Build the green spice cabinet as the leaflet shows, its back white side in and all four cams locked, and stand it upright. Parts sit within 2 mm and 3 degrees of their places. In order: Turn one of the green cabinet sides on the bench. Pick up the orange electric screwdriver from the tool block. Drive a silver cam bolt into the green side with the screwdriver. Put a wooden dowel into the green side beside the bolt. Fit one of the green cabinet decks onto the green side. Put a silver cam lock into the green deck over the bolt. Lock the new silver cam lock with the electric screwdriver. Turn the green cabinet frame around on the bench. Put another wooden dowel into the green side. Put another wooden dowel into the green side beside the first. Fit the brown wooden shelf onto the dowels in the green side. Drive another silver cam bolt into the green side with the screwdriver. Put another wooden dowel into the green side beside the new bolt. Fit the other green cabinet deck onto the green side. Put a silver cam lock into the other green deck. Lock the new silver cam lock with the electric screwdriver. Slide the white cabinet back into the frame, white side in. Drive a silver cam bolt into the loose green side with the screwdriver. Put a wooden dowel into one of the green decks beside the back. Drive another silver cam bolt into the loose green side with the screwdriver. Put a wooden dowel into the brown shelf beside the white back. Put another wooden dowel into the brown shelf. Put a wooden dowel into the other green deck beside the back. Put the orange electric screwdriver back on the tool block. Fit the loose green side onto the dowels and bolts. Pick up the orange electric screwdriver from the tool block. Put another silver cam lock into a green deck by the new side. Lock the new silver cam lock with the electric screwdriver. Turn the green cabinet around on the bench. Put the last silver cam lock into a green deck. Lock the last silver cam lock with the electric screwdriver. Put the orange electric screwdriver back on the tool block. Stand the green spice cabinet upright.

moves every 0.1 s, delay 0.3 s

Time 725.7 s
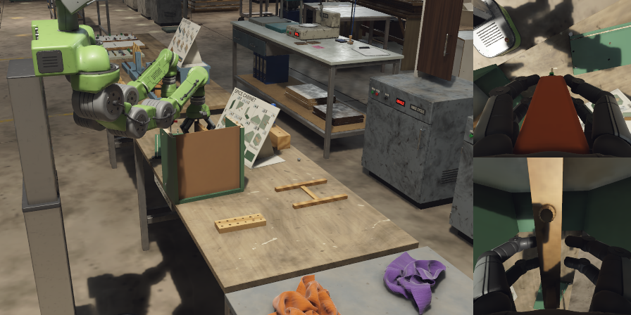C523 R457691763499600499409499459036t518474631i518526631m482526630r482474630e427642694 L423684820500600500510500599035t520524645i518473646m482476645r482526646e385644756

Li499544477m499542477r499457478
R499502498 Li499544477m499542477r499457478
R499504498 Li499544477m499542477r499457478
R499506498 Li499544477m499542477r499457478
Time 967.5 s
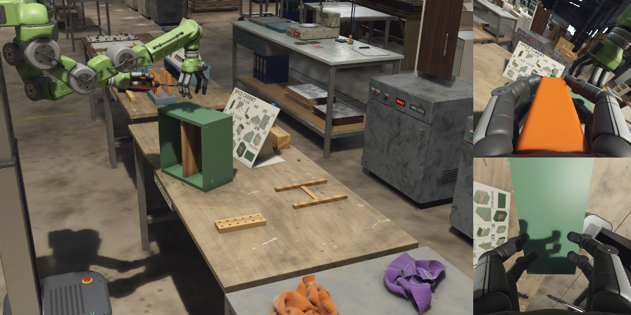C523 R451650789500600500431500427057t518458647i518530647m482532647r482467647e389604747 L407639798586521546550451428034t519526646i518476646m482475646r482526646e287649805

Rt500513500r500504500 L530465532485496497500
Rt500507498i500487497m500486496r500514496 L530466532485497497500
Rt500502500i500499500m500499500r500502500 L531467533484497497500
Rt500502500 L531467533483497497500
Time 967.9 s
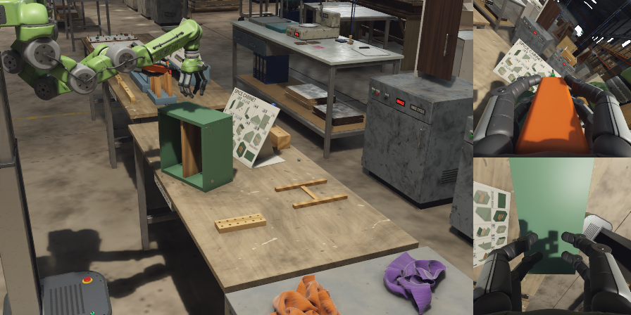C523 R451650789500600500431500427034t518472647i518522647m482523647r482476647e389604747 L421625812585528545551434445034t519526646i518476646m482475646r482526646e299646798

L531467533484497496500
L531468533484496496500i501542480m501543477r501456475
Rm500501500r500499500 L531469534483496497500i501542480m501543477r501456475
L531469534483497497500i501542479m501543477r501456475
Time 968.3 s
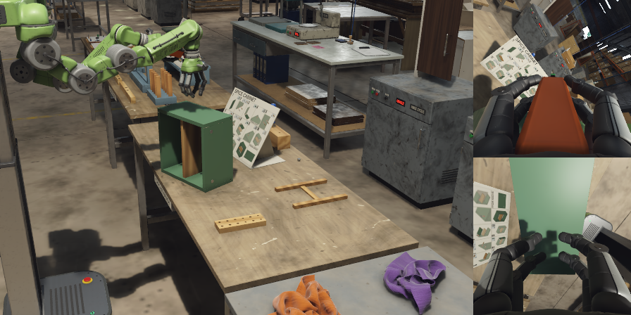C523 R451650789500600500431500427026t518478647i518519646m482519647r482481647e389604746 L435611827584535541550421465034t519526646i518476646m482475646r482526646e319638799

L532469534483497496500
L532470534483496496500
L530471533484496497500
L528473530485497497500
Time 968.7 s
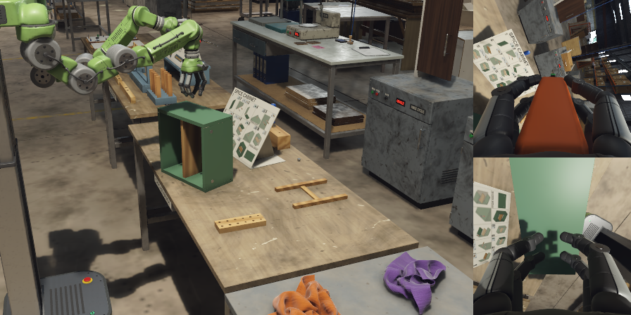C523 R452650789500600500431500427026t518479647i518521646m482521647r482479647e389604746 L450599842584541537547413489034t519525646i518475646m482475646r482526646e338626806

L522478524488497497500i501542479m501543477r501456475
L513484515492498498500i501542479m501543477r501456475
L506490506496499498500i501542479m501543477r501456475
Li501542479m501543477r501456475e513506507
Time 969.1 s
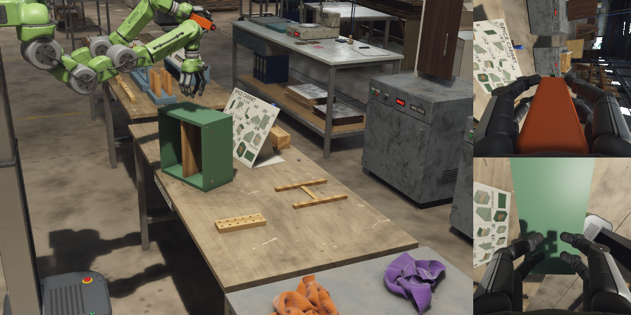C523 R452650789500600500431500427026t518479647i518521646m482521647r482479647e388605746 L464589856584545531544411512034t519525646i518475646m482475646r482526646e353610817

Li501542479m501543477r501456475e511508505
L498497498i501542479m501543477r501456475
Li501542479m501543477r501456475e509505504
Li501542479m501543477r501456475e507505503
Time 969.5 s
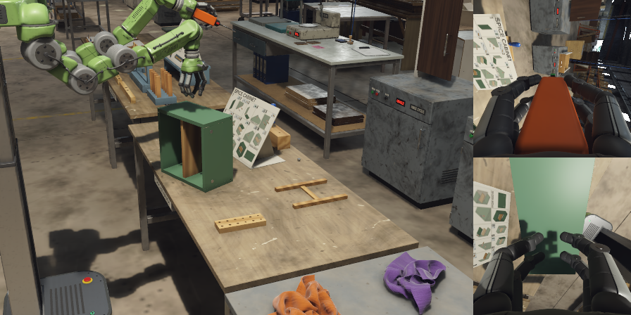C523 R451650789500600500431500427026t518479647i518521646m482521647r482479647e388604746 L467586859584545530542411518034t519525646i518475646m482475646r482526646e357605820

Li501542479m501543477r501456475
Li501542479m501543477r501456475
Li502542479m501543477r501456475
Li502542479m501543477r501456475
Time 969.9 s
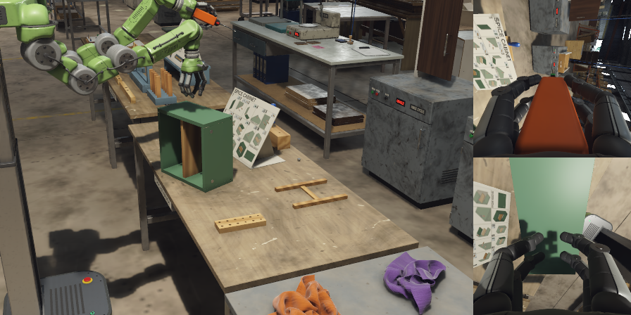C523 R451650789500600500431500427026t518479647i518521646m482521647r482479647e388605746 L467586859584545530542411518034t519525646i518475646m482475646r482526646e358607821

Li502542479m501543477r501456475
L497498497i502542479m502543477r501456475
R498499498 L496498497i502542479m502543477r501456475
L496498497i502542479m502543477r502456475
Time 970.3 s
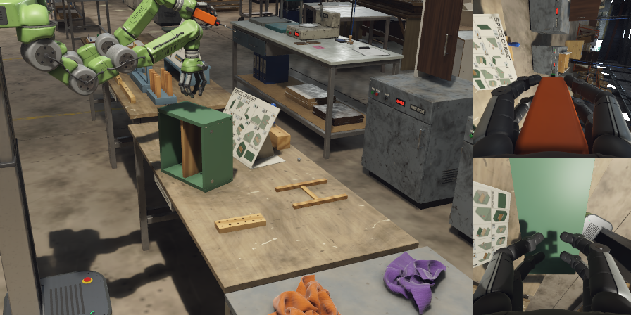C523 R451650789500600500431500427026t518479647i518521646m482521647r482479647e388605746 L467586859584545530542411518034t519525646i518475646m482475646r482526646e358607821

Li502542479m502543477r502456475
R497499498 Li502542479m502543477r502456475
Li502542479m502543477r502456475
R498499498 Li502542479m502543477r502456475
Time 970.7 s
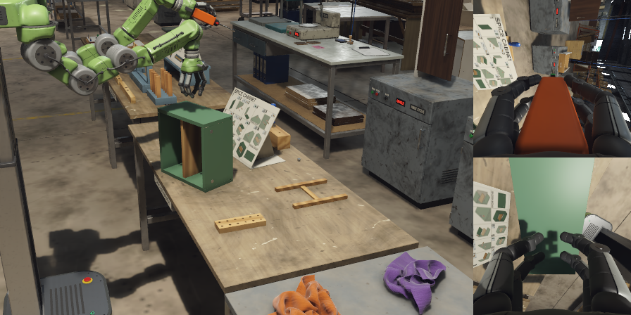C523 R451650789500600500431500427026t518479647i518521646m482521647r482479647e388605746 L467586859584545530542411518034t519525646i518475646m482475646r482526646e358607820

Li502542479m502543477r502456475 B502499501
Li502542479m502543477r502456475 B506495503
Li502542479m502543477r502456475 B511491505
Li502542479m502543477r502456475 B516487507
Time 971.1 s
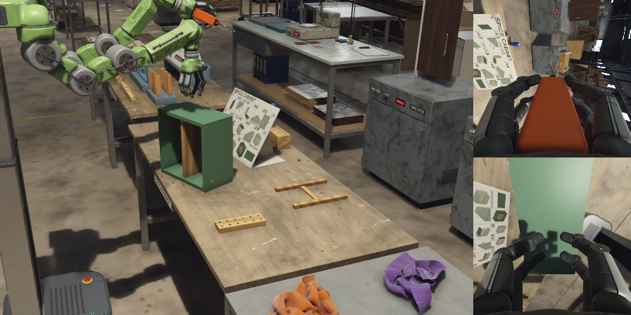C523 R451650789500600500431500427026t518479647i518521646m482521647r482479647e388605746 L467586859584545530542411518034t519525646i518475646m482475646r482526646e358607820

Lt499470487i502542479m502543477r502456475 B521483509
Li502542479m502543477r502456475 B526479511
Li502542479m502543477r502456475 B531476513
Li502542479m502543477r502456475 B535473515
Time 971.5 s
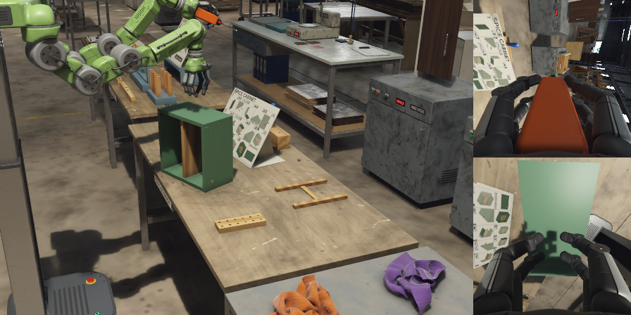C523 R456650790500600500433500426026t518479647i518521646m482521647r482479647e394605746 L470585860584545531541411518034t519525646i518475646m482475646r482526646e362607819

Li502542479m502543477r502456475 B538470517
Li502542479m502543477r502456475 B541467519
Li502542479m502543477r502456475 B544465520
Li502542479m502543477r502456475 B547464520
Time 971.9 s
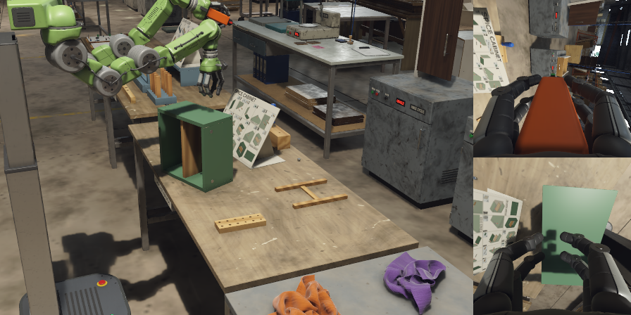C523 R472650790500600500436500423026t518479647i518521646m482521647r482479647e410605744 L483586861582545535540411520034t519526646i518475646m482475646r482526646e375607817

Li502542479m502543477r502456475 B548463520
Li502542479m502543477r502456475 B549462521
Li502542479m502543477r502456475 B550462522
Li502542479m502543477r502456475 B550462522
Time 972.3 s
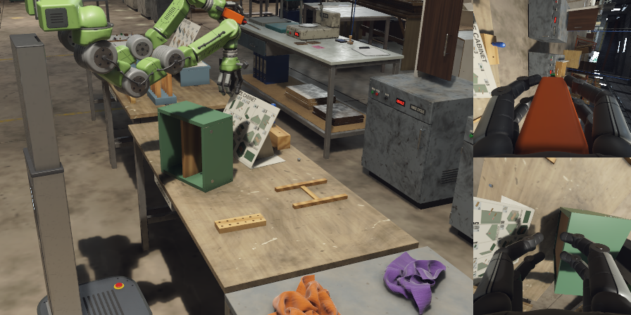C523 R493650794500600500441500419026t518479647i518521646m482521647r482479647e433605744 L500585865580545540539411523034t519526646i518475646m482475646r482526646e394607814

Li502542479m502543477r502456475 B549462522
Li502542479m502543477r502456475 B548462521
Li502542479m502543477r502456475 B546464520
Li502542479m502543477r502456475 B544466519
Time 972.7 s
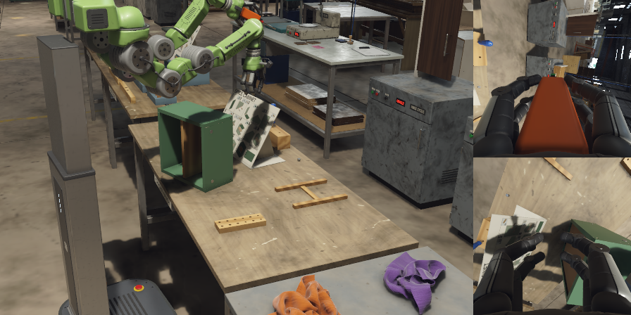C523 R516650798500600500446500416026t518479647i518521646m482521647r482479647e459605745 L518586870577545545538411525034t519526646i518475646m482475646r482526646e416607812

Li502542479m502543477r502456475 B541468518
Li502542479m502543477r502456475 B538470517
Li502542479m502543477r502456475 B534473515
Li502542479m502543477r502456475 B530477513
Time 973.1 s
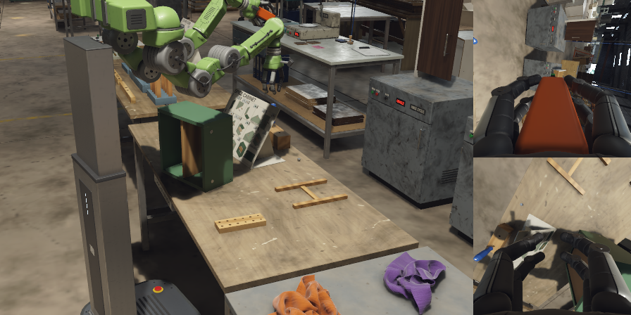C523 R537650804500600500452500413026t518479647i518521646m482521647r482479647e483605747 L535586875574545550536411527034t519526646i518475646m482475646r482526646e436607811

Li502542479m502543477r502456475 B525480511
Li502542479m502543477r502456475 B521484509
Li502542479m502543477r502456475 B516487507
Li502542479m502543477r502456475 B510491505
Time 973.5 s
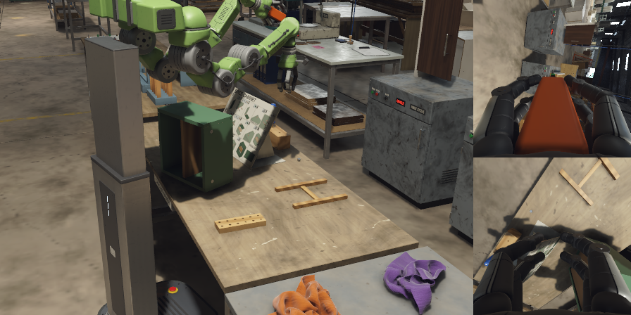C523 R552650809500600500456500410026t518479647i518521646m482521647r482479647e501605750 L546586880572545553535411529034t519526646i518475646m482475646r482526646e451607812

Li502542479m502543477r502456475 B505496503
Li502542479m502543477r502456475
L495497499i502542479m502543477r502456475
Li502542479m502543477r502456475
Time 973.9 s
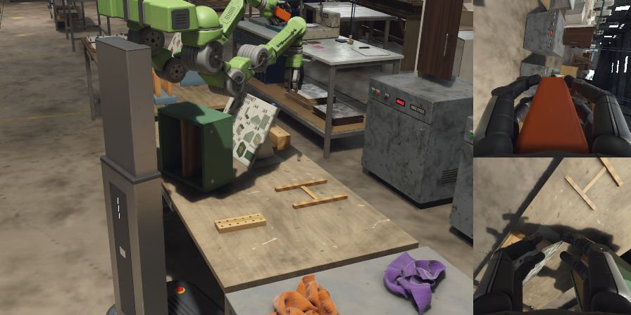C523 R558650811500600500457500410026t518479647i518521646m482521647r482479647e510605751 L551586882571545554534411530034t519526646i518475646m482475646r482526646e458607812

Li502542479m502543477r502456475
Li502542479m502543477r502456475
Li502542479m502543477r502456475
Li502542479m502543477r502456475
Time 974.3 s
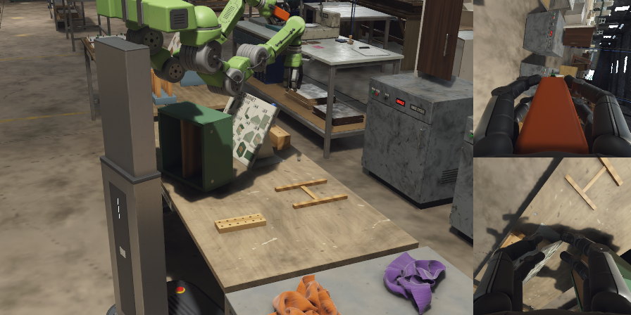C523 R557650812500600500457500410026t518479647i518521646m482521647r482479647e510605751 L550585883571545555534411530034t519526646i518475646m482475646r482526646e459607813

Li502542479m502543477r502456475
Li502542479m502543477r502456475
Li502542479m502543477r502456475
Li502542478m502543477r502456475
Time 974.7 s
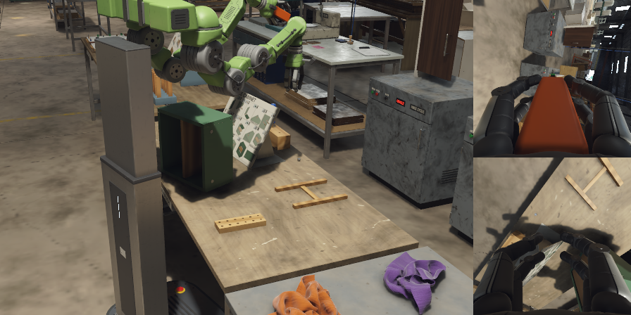C523 R558650812500600500457500410026t518479647i518521646m482521647r482479647e511605752 L551586883571545554534411530034t519526646i518475646m482475646r482526646e459607813

Li502542478m502543477r502456475
Li502542479m502543477r502456475
Li502542479m502543477r502456475
Li502542478m502543477r502456475
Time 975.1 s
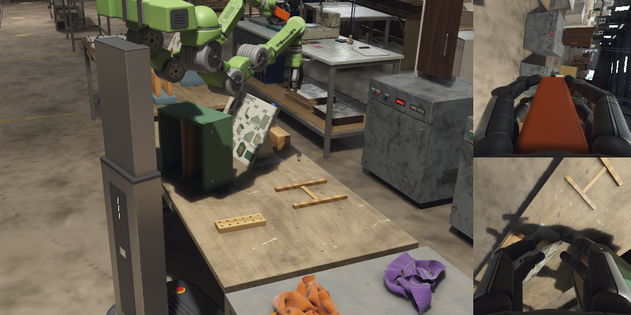C523 R557650812500600500457500410026t518479647i518521646m482521647r482479647e511605751 L550585883571545555534411530034t519526646i518475646m482475646r482526646e459607813

Li502542478m502543477r502456475
Li502542478m502543477r502456475
R501502498500498498500 Li502542478m502543477r502456475
R506508499500495496500 Li502542478m502543477r502456475
R514519500499489491500 Li502542478m502543477r502456475
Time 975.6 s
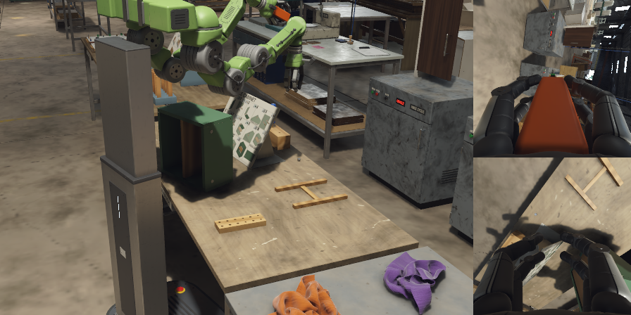C523 R557650812500600500457500410026t518479647i518521646m482521647r482479647e511605752 L550585883571545554534411530034t519526646i518475646m482475646r482526646e459607813

R522530502499481486500 Li502542478m502543477r502456475
R525537505499477483500 Li502542478m502543477r502456475
R524538508500476481500 Li502542478m502543477r502456475
R519537510502477481500 Li502542478m502543477r502456475
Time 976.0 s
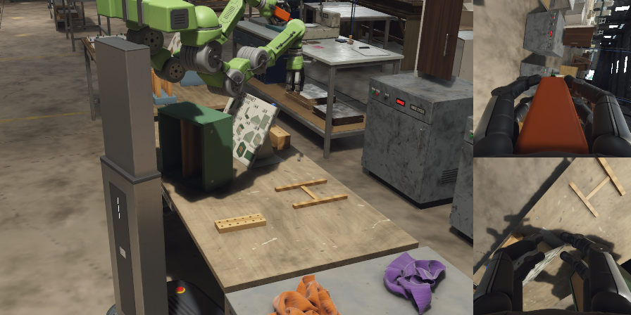C523 R561654812507600499466502406026t518479647i518521646m482521647r482479647e510608752 L550585883571545555534411530034t519526646i518475646m482475646r482526646e459607813

R515536512503478482500 Li502542478m502543477r502456475
R511534512503479484500 Li502542478m502543477r502456475
R507532512503481485500 Li502542478m502543477r502456475
R503529512504483486500 Li502542478m502543477r502456475
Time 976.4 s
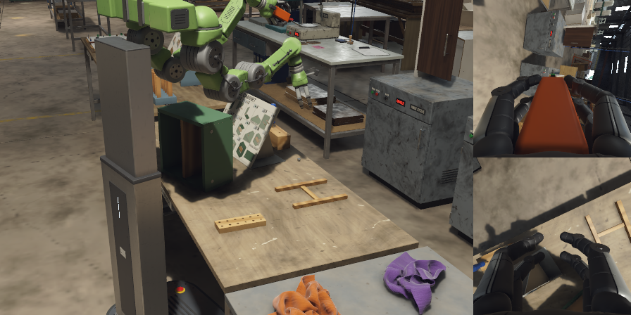C523 R572671816532595506501506400026t518479647i518521646m482521647r482479647e507624750 L551586883571545554534411530034t519526646i518475646m482475646r482526646e459607813

R500528512504484487500 Li502542478m502543477r502456475
R498527511504485488500 Li502542478m502543477r502456475
R496526510505485489500 Li502542478m502543477r502456475
R493526510505485489500 Li502542478m502543477r502456475
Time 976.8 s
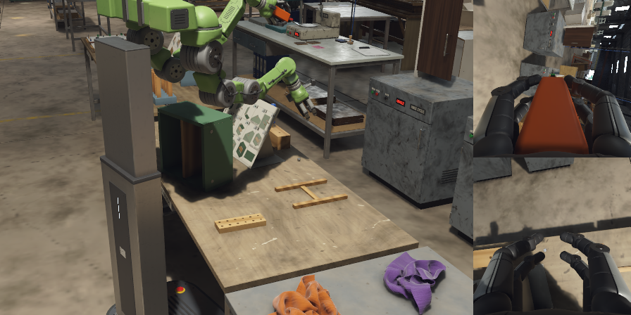C523 R577685822548585520530506405026t518479647i518521646m482521647r482479647e502637746 L550585883571545554534411530034t519526646i518475646m482475646r482526646e459607813

R491526510506486488500 Li502542478m502543477r502456475
R490525509506486488500 Li502542478m502543477r502456475
R488523507506487489500 Li502542478m502543477r502456475
R489518505505490491500 Li502542478m502543477r502456475
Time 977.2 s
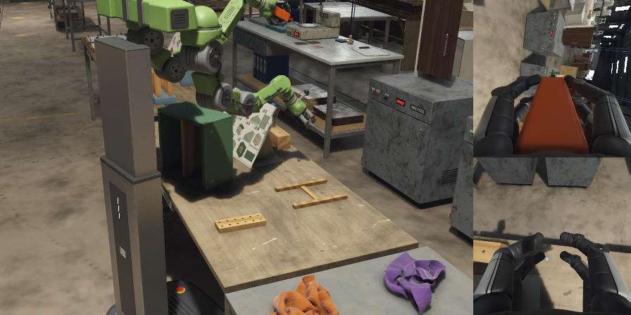C523 R576696828555575536551504414026t518479647i518521646m482521647r482479647e498647741 L550585883571545554534411530034t519526646i518475646m482475646r482526646e459607813

R492512503503493494500 Li502542478m502543477r502456475
R495505502502496497500 Li502542478m502543477r502456475
R497502499501498499500 Li502542478m502543477r502456475
R499500498 Li502542478m502543477r502456475
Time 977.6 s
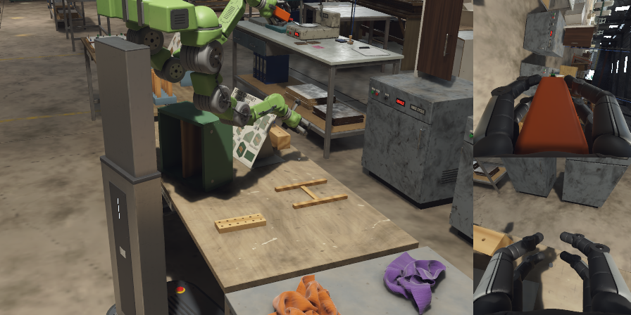C523 R572706832558563552566500425026t518479647i518521646m482521647r482479647e493655736 L550585883571545554534411530034t519526646i518475646m482475646r482526646e459607813

Li502542478m502543477r502456475
Li502542478m502543477r502456475
Li502542478m502543477r502456475
Li502542478m502543477r502456475
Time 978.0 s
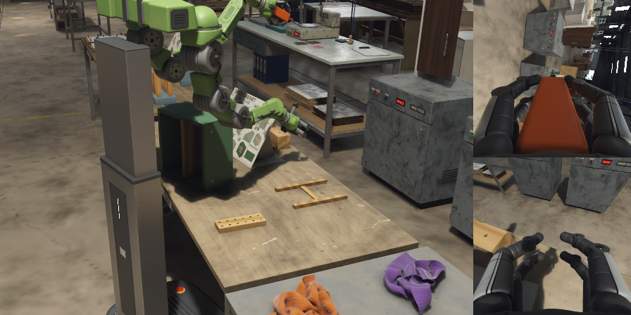C523 R571708833557561555569500428026t518479647i518521646m482521647r482479647e493656735 L550585883571545554534411530034t519526646i518475646m482475646r482526646e459607813

R500499500 Li502542478m502543477r502456475
Li503542478m502543477r502456475
R500498500 Li503542478m502543477r502456475
Li503542478m502543477r502456475
Li503542478m502543477r502456475
R499500498 L499499498i503542478m502543477r502456475
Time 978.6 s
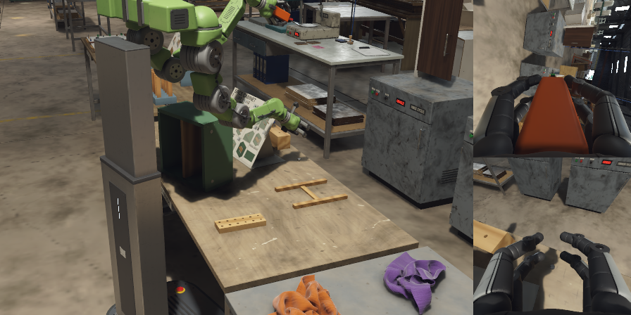C523 R571708834557561555569500428026t518479647i518521646m482521647r482479647e493656735 L550585883571545554534411530034t519526646i518475646m482475646r482526646e459607813

R499504498e502504502 L499504498i503542478m502543477r502456475e501504501
R499512498e502512502 L499511498i503542478m503543477r502456475e501512501
R499519499e502517502 L499519498i503542478m503543477r502456475e501519501
R500524499e502519503 L499523498i503542478m503543477r502456475e500523500
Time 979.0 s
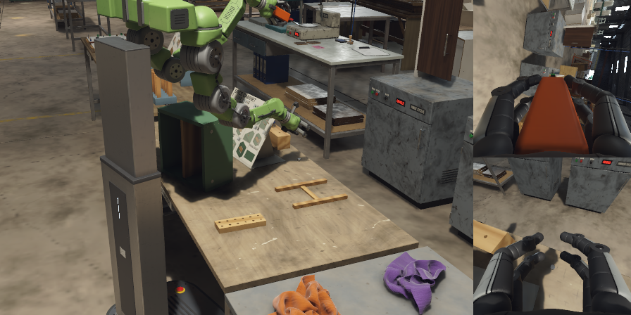C523 R571708834557561555569500428026t518479647i518521646m482521647r482479647e493656735 L550586883571545555534411530034t519526646i518475646m482475646r482526646e459607813

R500524499e502519503 L499523498i503542478m503543477r502456475e500523500
R499520499e502519502 L499519498i503542478m503543477r502456475e501520501
R499517499e501519502 L498517498i503542478m503543477r502456475e501518501
R499517498e501520501 L498517498i503542478m503543477r502456475e501518501
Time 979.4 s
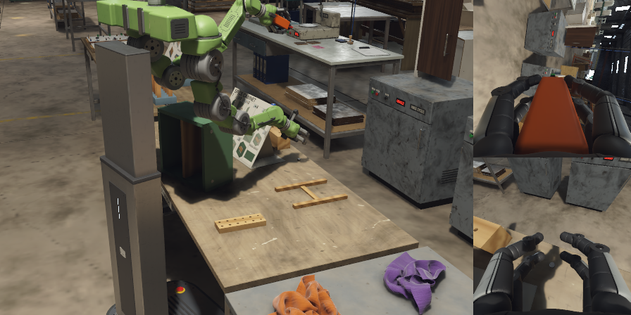C523 R571718834557561555569500428026t518479647i518521646m482521647r482479647e493663735 L550596883571545554534411530034t519526646i518475646m482475646r482526646e459615812

R499513498e501519501 L499514498i503542478m503543477r503456475e502515502
R499507499e501512501 L499506498i503542478m503543477r503456475e503508502
Li503542478m503543477r503456475
Li503542478m503543477r503456475
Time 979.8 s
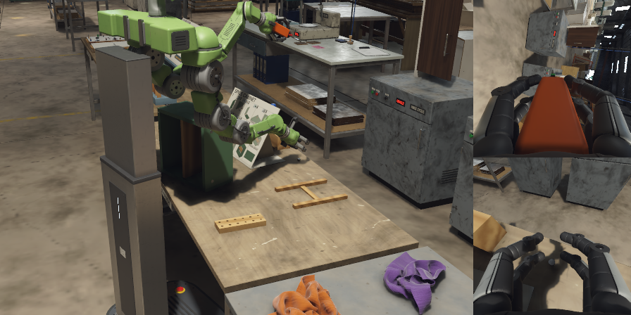C523 R571726834557561555569500428026t518479647i518521646m482521647r482479647e493672735 L550604883571545554534411530034t519526646i518475646m482475646r482526646e459624812

Li503542478m503543477r503456475
R499499498 Li503542478m503543477r503456475
Li503542478m503543477r503456475
Lt499470487i503542478m503543477r503456475
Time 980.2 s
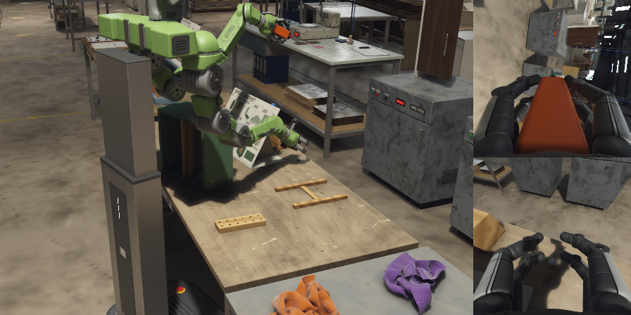C523 R571727834557561555569500428026t518479647i518521646m482521647r482479647e493675735 L550605883571545554534411530034t519526646i518475646m482475646r482526646e459627813

Li503542478m503543477r503456475
Li503542478m503543477r503456475
Li503542478m503543477r503456475
Li503542478m503543477r503456475
Li503542478m503543477r503456475
Li503542478m503543477r503456475
R499502499 Li503542478m503543477r503456475
R499507499 Li503542478m503543477r503456475
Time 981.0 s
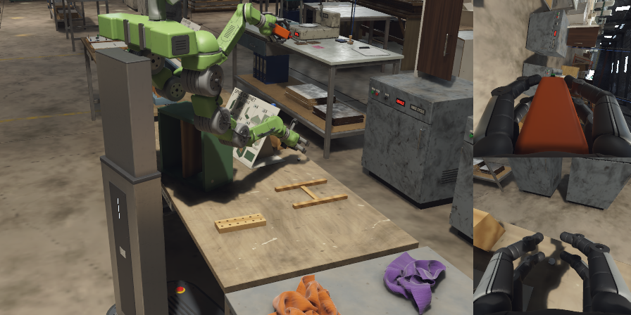C523 R571727834557561555569500428026t518479647i518521646m482521647r482479647e493675735 L550605883571545554534411530034t519526646i518475646m482475646r482526646e459627813

R499513499 Li503542478m503543477r503456475
R499518499 Li503542478m503543477r503456475
R499517499 Li503542478m503543477r503456475
R499512499 Li503542478m503543477r503456475
R499509498 Li503542478m503543477r503456475
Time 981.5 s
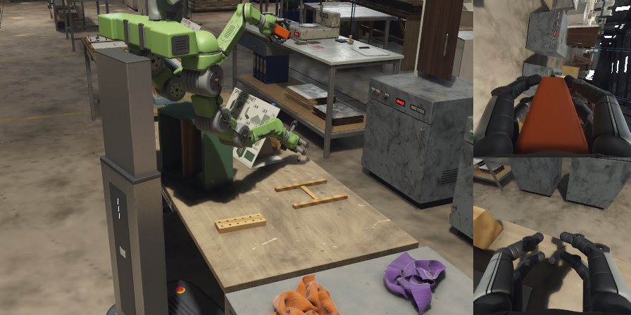C523 R571731834557561555569500428026t518479647i518521646m482521647r482479647e494675736 L550605883571545554534411530034t519526646i518475646m482475646r482526646e459627813

R499507498 Li503542478m503543477r503456475
R499504498 Li503542478m503543477r503456475
Li503542478m503543477r503456475
Li503542478m503543477r503456475
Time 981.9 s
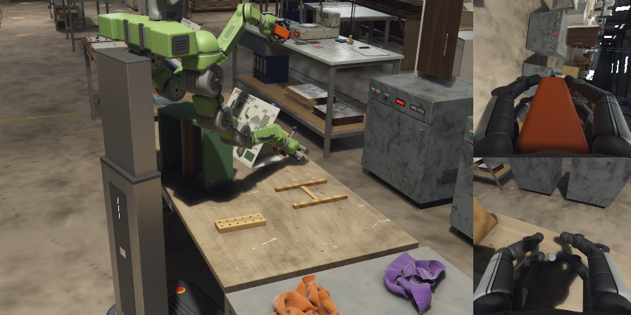C523 R571737834557561555569500428026t518479647i518521646m482521647r482479647e494675737 L550605883571545554534411530034t519526646i518475646m482475646r482526646e459627813

Rt500505500i500496500m500495500r500505500 Li503542478m503543477r503456475
Ri500495500 Li503542478m503543477r503456475
Rt500505500m500495500r500505500 Li503542478m503543477r503456475
Rt500505500i500495500m500494500r500506500 Li503542478m503543477r503456475
Rt500505500i500495500m500494500r500506500 Li503542478m503543477r503456475
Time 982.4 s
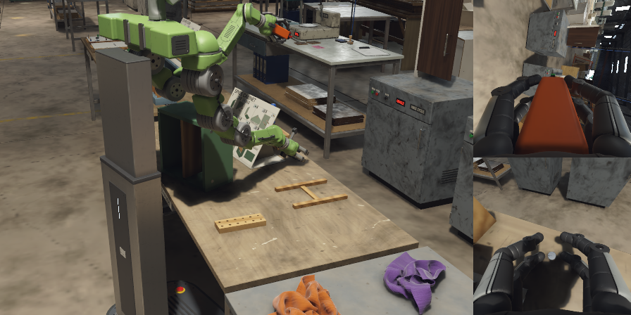C523 R571738834557561555569500428024t518480647i518520647m482521647r482480647e495675738 L550605883571545554534411530034t519526646i518475646m482475646r482526646e459627813

Rt500505500i500495500m500494500r500506500 Li503542478m503543477r503456475
Rt500505500i500495500m500499499r500501499 Li503542478m503543477r503456475
Rt500505500i500495500m500499499r500501499 Li503542478m503543477r503456475
Rt500505500i500495500 Li503542478m503543477r503456475
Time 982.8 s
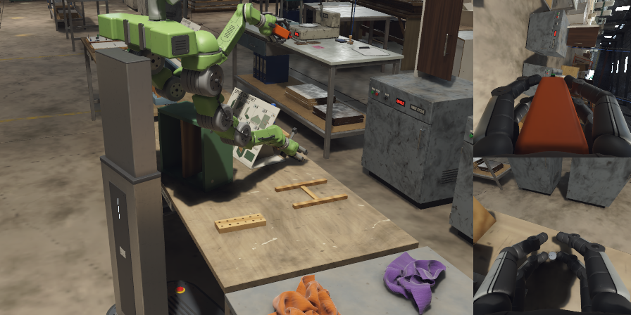C523 R571738834557561555569500428011t518487647i518514647m482515647r482486647e495675738 L550605883571545554534411530034t519526646i518475646m482475646r482526646e459627813

Rt500504500i500495500 Li503542478m503543477r503456475
Rt500501499i500497499m500496499r500504499 Li503542478m503543477r503456475
Rt500504497i500493496m500491497r500509497 Li503542478m503543477r503456475
Rt500502498i500496497m500494498r500506498 Li503542478m503543477r503456475
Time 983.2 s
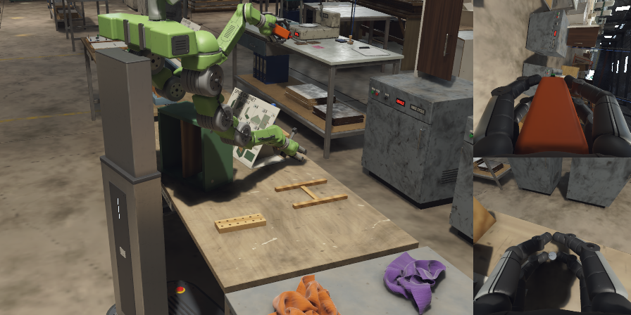C523 R571738834557561555569500428000t518493647i518508647m482514647r482486647e495675738 L550605883571545554534411530034t519526646i518475646m482475646r482526646e459627813

Li503542478m503543477r503456475
Li503542478m503543477r503456475
Li503542478m503543477r503456475
Li503542478m503543477r503456475
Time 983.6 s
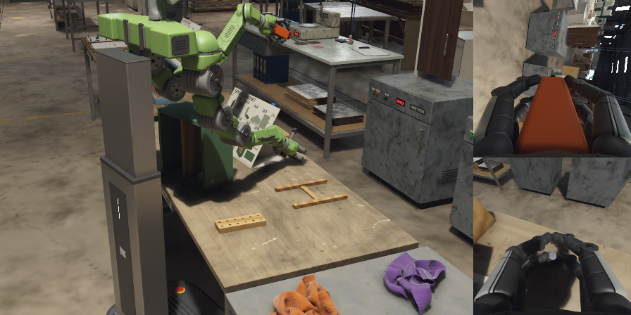C523 R571738834557561555569500428000t518494646i518507646m482514647r482487647e495675738 L550605883571545554534411530034t519526646i518475646m482475646r482526646e459627813

Li503542478m503543477r503456475
R499496499 Li503542478m503543477r503456475
R499492499 Li503542478m503543477r503456475
R500486499 Li503542478m503543477r503456475
R500484498 Li503542478m503543477r503456475
R499484499 Li503542478m503543477r503456475
R499488499 Li503542478m503543477r503456475
